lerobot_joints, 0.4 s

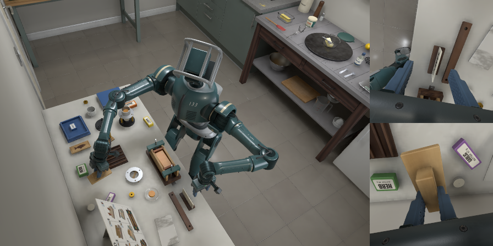R joints 92 12 -96 51 -97 77 51, 657 -114 151, 26 -5 -96, 18 98 -1, 21. L joints 115 77 -111 116 -84 90 -71, 383 355 187, 1 0 -100, 94 -33 1, 62. Torso joints 404. Base. Camera 981 613 1449, -53 -37 -76, -64 76 9
{"right_j1.pos": 91.7, "right_j2.pos": 12.3, "right_j3.pos": -95.7, "right_j4.pos": 51.4, "right_j5.pos": -97.4, "right_j6.pos": 77.3, "right_j7.pos": 50.7, "right_grip.pos": 20, "left_j1.pos": 115.3, "left_j2.pos": 76.7, "left_j3.pos": -111.4, "left_j4.pos": 116.3, "left_j5.pos": -83.9, "left_j6.pos": 90.0, "left_j7.pos": -70.8, "left_grip.pos": 56, "t1.pos": 404.1, "forward.pos": 0.0, "left.pos": 0.0, "turn_left.pos": 0.0}

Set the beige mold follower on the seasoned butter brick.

{"right_j1.pos": 96.7, "right_j2.pos": 19.6, "right_j3.pos": -93.3, "right_j4.pos": 72.6, "right_j5.pos": -95.3, "right_j6.pos": 81.4, "right_j7.pos": 49.2, "right_grip.pos": 8, "left_j1.pos": 115.3, "left_j2.pos": 76.7, "left_j3.pos": -111.4, "left_j4.pos": 116.3, "left_j5.pos": -83.9, "left_j6.pos": 90.0, "left_j7.pos": -70.8, "left_grip.pos": 56, "t1.pos": 404.1, "forward.pos": 0.1, "left.pos": 0.2, "turn_left.pos": 0.0}
